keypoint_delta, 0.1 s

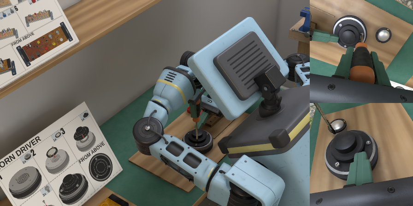R 74 1293 1553, -54 53 -65, -77 -1 64, 0. L 62 1148 1465, 1 100 -1, -48 0 -88, 29. Base. Camera 1360, -4 60 80, 100 7 0

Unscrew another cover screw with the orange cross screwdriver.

R500505499501503501501504501 L498501503505500528491500464 B500500500
